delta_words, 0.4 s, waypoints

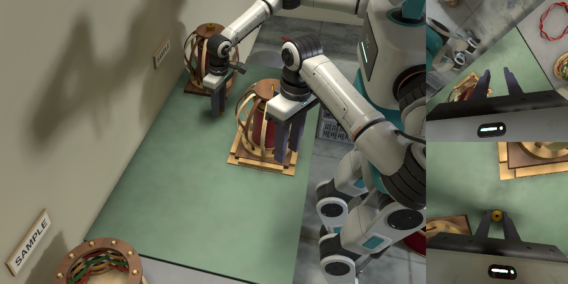R 14 939 1178, 0 100 0, -51 0 -86, 30. L 166 681 704, 0 100 0, -72 0 -70, 40. Base. Camera 958, 0 68 73, 100 1 0

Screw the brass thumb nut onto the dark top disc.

R up 21 tipaway 0 close 30 L right 0 B500500500
